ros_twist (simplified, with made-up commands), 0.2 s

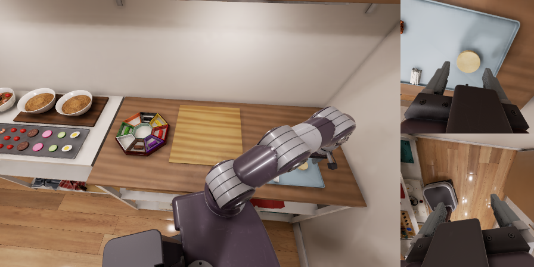R 381 -446 252, 0 0 -100, 0 -100 0, 94. L 551 314 65, 0 0 -100, 96 -28 0, 70. Base. Head 78 56. Camera -41 69 844, 11 55 -83, 98 -21 0

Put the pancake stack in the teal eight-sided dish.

right_twist: {linear: {x: 0.000, y: 0.000, z: 0.000}, angular: {x: 0.00, y: 0.00, z: 0.00}}
right_gripper: {position: 0.094}
left_twist: {linear: {x: 0.008, y: 0.000, z: -0.004}, angular: {x: 0.00, y: 0.00, z: 0.00}}
left_gripper: {position: 0.070}
cmd_vel: {linear: {x: 0.000, y: 0.000}, angular: {z: 0.00}}
head: {pan: 0.00, tilt: 0.00}
